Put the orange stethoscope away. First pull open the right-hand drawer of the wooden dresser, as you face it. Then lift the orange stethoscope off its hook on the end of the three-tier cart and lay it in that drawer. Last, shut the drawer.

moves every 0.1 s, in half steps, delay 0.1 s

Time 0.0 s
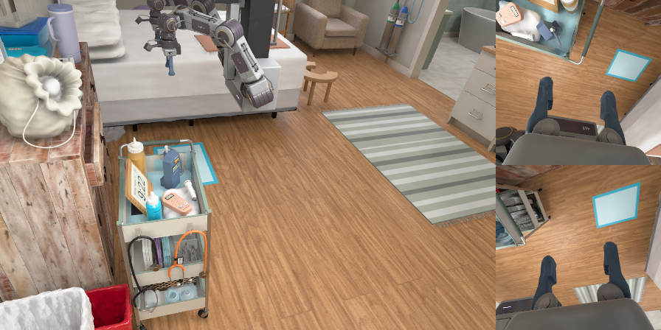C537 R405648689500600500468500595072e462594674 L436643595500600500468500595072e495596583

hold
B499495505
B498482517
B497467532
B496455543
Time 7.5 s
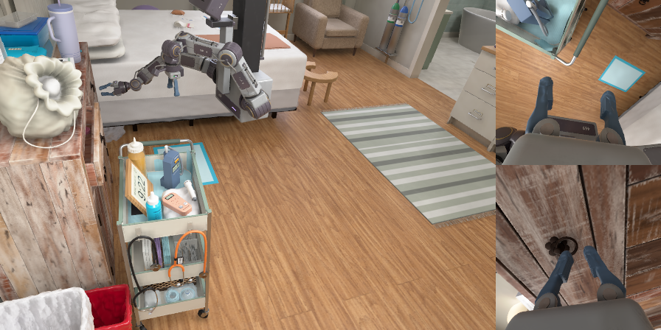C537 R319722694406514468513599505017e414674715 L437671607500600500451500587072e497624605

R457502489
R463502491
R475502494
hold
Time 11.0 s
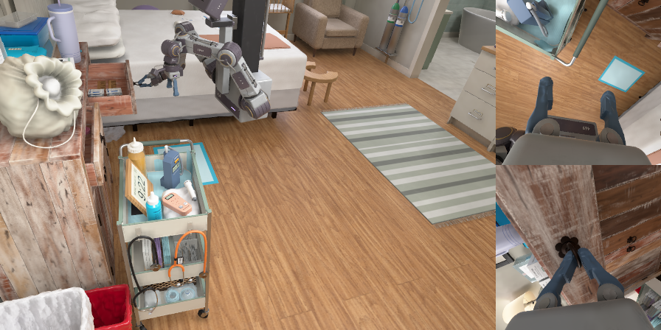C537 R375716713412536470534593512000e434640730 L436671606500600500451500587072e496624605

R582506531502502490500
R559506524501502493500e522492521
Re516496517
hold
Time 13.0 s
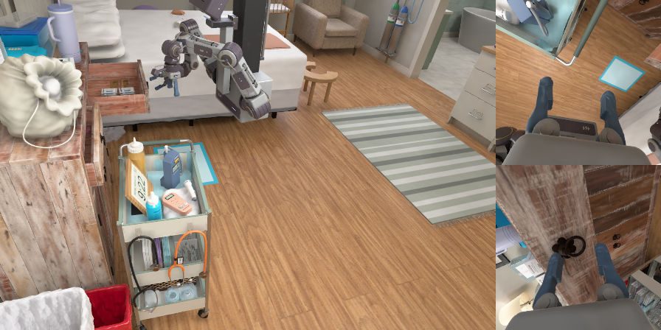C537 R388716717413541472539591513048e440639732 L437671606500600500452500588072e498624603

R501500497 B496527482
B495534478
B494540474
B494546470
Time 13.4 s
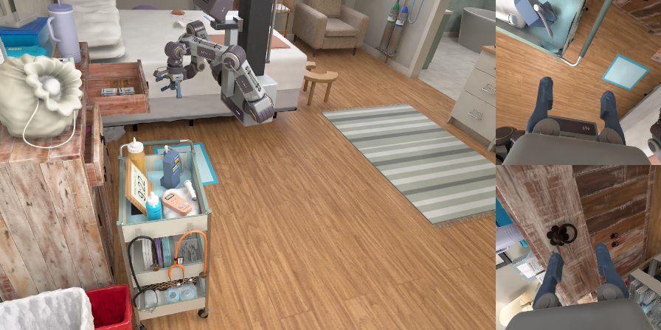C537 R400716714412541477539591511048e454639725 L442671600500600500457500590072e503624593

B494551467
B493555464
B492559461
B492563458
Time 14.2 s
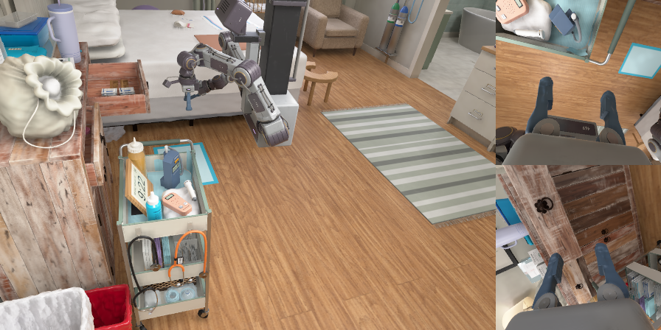C537 R445716694409541499541591501048e501639691 L458671573500600500480500598072e516624551

B492570453
B492570454
B492569455
B492567456
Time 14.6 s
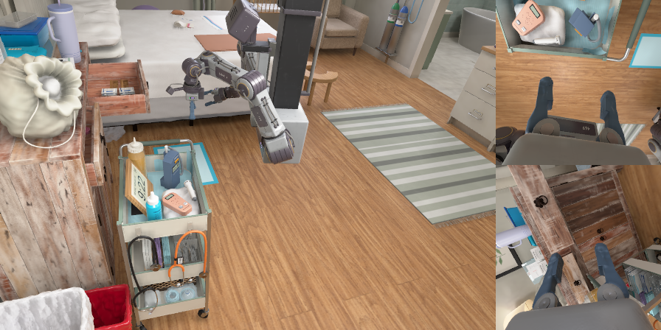C537 R468716678409541512540591495048e523639667 L465671556500600500494500600072e518624526

B492564458
B492561460
B493557463
B493552466
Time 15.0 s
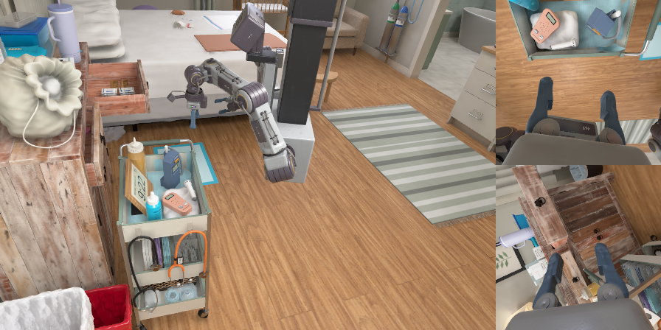C537 R487716660412541523539591490048e540639643 L468671540500600500507500600072e517624504

B494547469
B494541472
B495536476
B496529481
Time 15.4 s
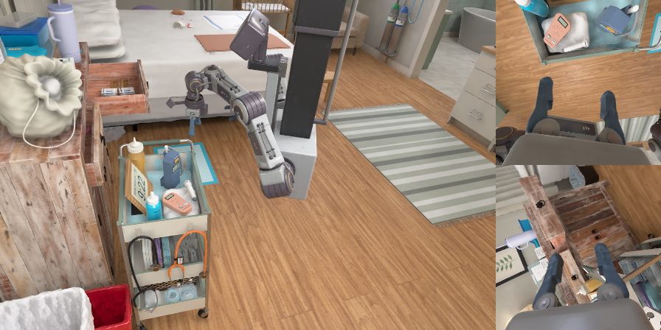C537 R499716646414541531538591486048e550639625 L469671528500600500516500599072e515624489

B496522485
B495515489
B496508494
hold
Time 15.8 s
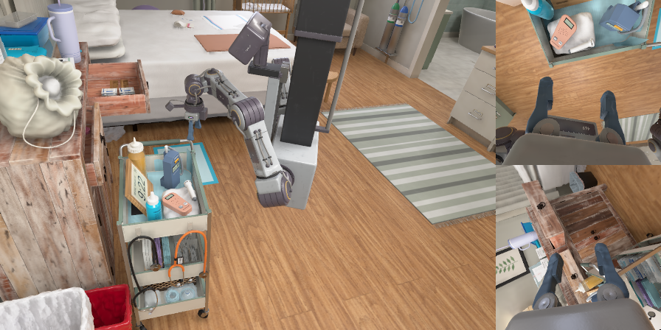C537 R505716639416541535538591484048e554639618 L470671523500600500520500598072e515624483

hold
hold
hold
hold
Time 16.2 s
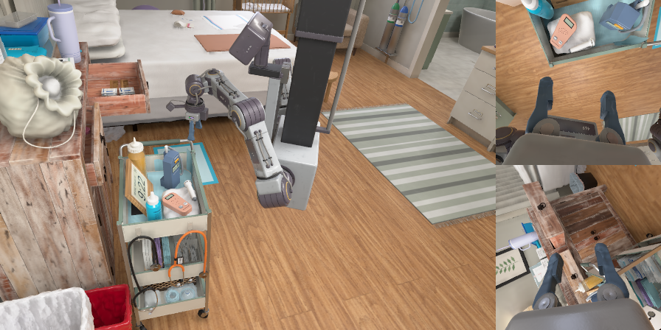C537 R505716640416541535538591485048e554639618 L470671523500600500520500598072e515624483

hold
hold
L496516482502506504482
L492532464505512506500
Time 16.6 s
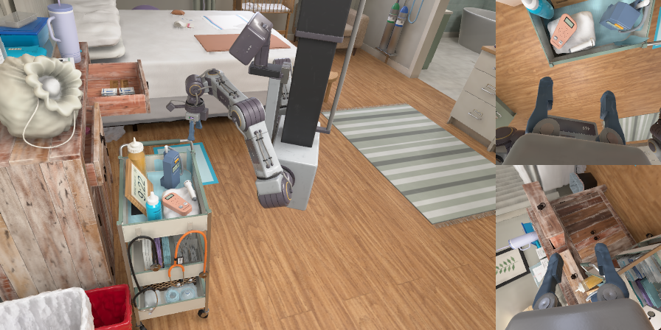C537 R505716640416541535538591485048e554639618 L470671523500600500520500598072e514624482

L485554439509520511500
L482568421511528515500e445504349
L480580408515534518500
L480586402516536521500
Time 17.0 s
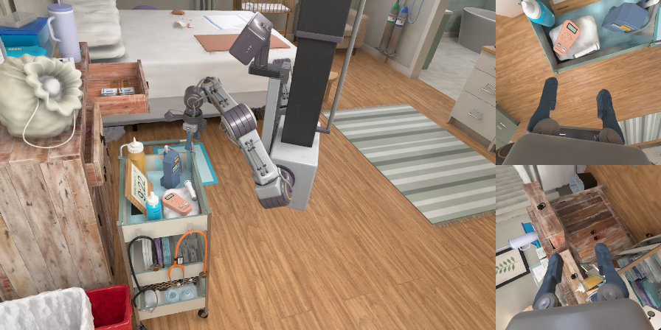C537 R505716640416541535538591485048e554639618 L468681513494600505532497595054e505624459

L481590399516536521500
L481590399516538521500
L481590399515538519500
L481590399515538519500
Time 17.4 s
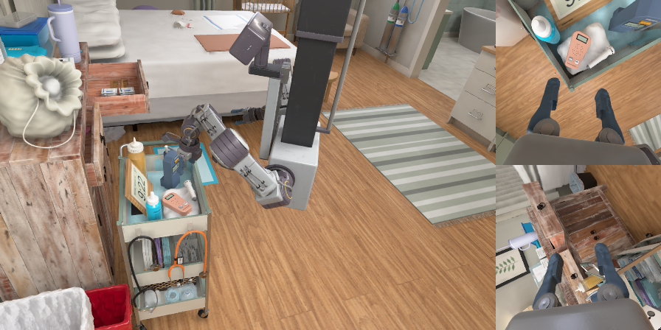C537 R505716640416541535538591484048e554639618 L464696496484597517553494585054e502632434

L481590399516536521500
L481590399516536521500
L481592399516536521500
L481592399514536522500
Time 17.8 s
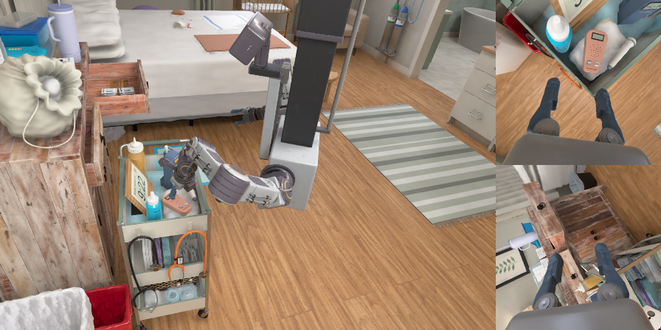C537 R505716640416541535538591484048e554639618 L460711479478593531570494571054e506648413

L482596403516536521500
L485600408516534521500
L488610420521530523500
L492618433528526523500
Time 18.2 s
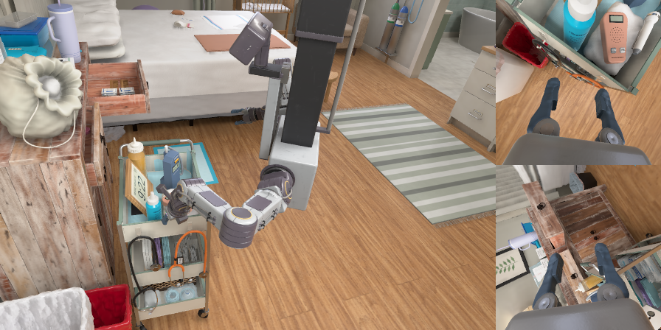C537 R505716640416541535538591484048e554639618 L457727463475586545584497554054e515670399

L496624453534522522500
L500626467539518522500
L501618478536512521500e493508503
Re500500500 L502606479533508520500e449476519
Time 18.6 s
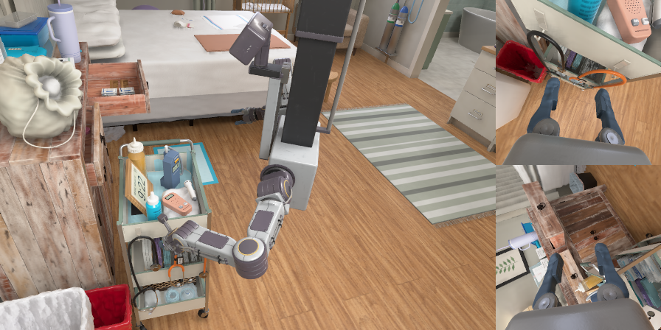C537 R505716640416541535538591485048e554639618 L457747456472571565591498542054e521682396

L503588483527506516500
L505572491524506513500
L505548502518506510500
L504528505
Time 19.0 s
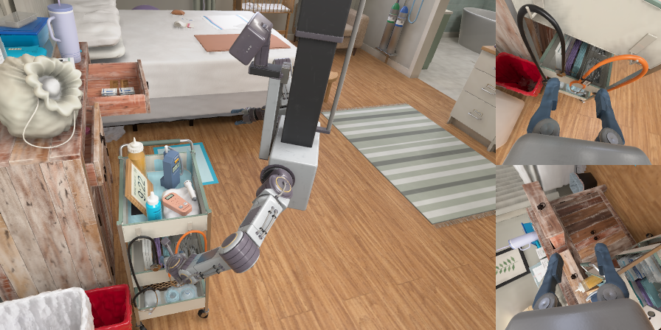C537 R505716640416541535538591485048e554639618 L457762453469558575592500539054e510681401

L502510504505502502500
hold
L500500500
hold
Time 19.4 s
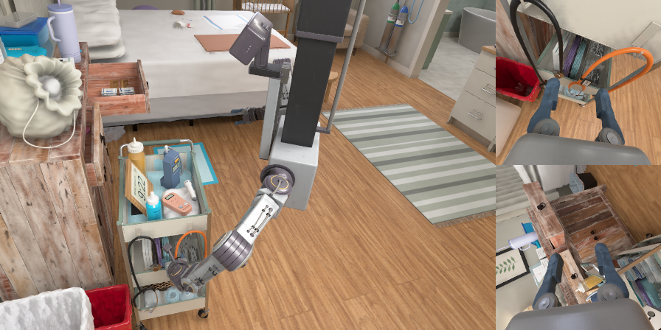C537 R505716640416541535538591485048e554639618 L458764454469555578593500537054e508682402

L501504502
L501518508508502503500
L503536516514502507500
L506558528525504511500
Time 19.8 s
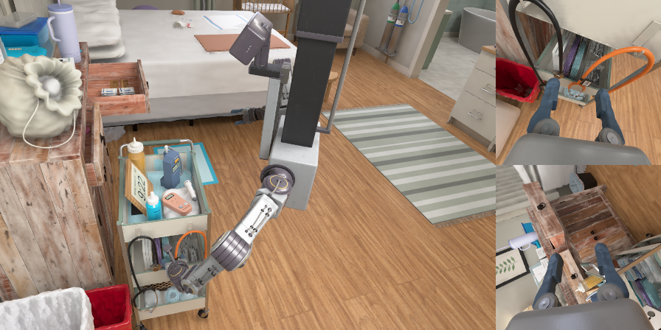C537 R505716639416541535538591485048e554639618 L458766455469552580593500537054e506685403

L508574538533506514500
L514584544538506516500
L516584550539506518500
L518576549535504515500
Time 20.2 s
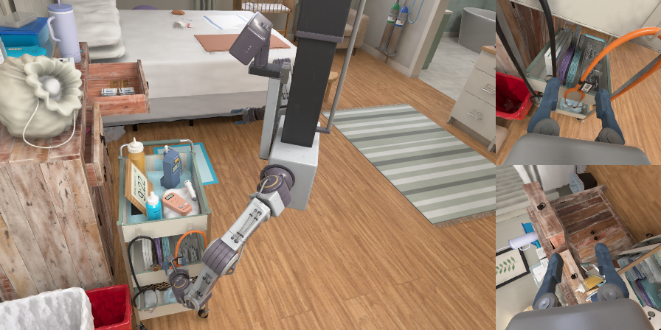C537 R505716640416541535538591485048e554639618 L458779461469533589595502533054e502709414

L517566543528502514500
L515564533522500510500
L509554529516498506500
L502542534512496501500
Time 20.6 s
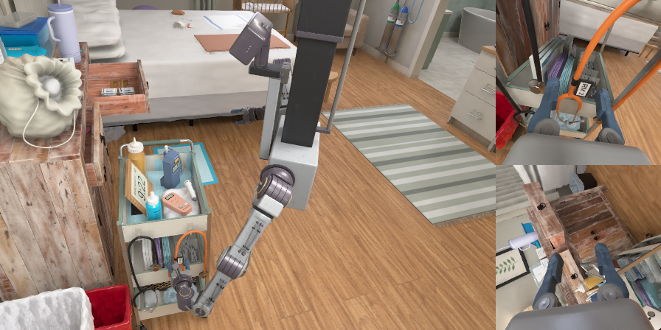C537 R505716640416541535538591485048e554639618 L460789469469517594595504530054e513732431

L493526543
L486516546
L486508537
L490504522500500500500
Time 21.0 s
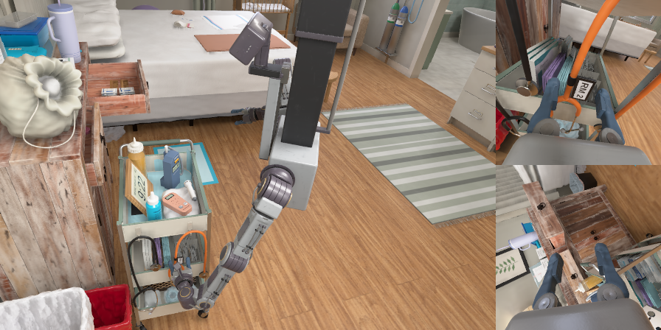C537 R505716640416541535538591485048e554639618 L459793476468514594595503532054e513735438

hold
hold
L500500500
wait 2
L500500500500500500460
